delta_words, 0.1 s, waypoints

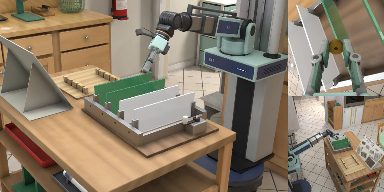R 13 508 1473, -43 75 -50, -23 45 86, 24. Base. Camera 688, 1 39 92, 100 -1 0

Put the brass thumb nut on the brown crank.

R right 47 up 1 near 55 tipaway 10 ccw 15 close 24 B500500500
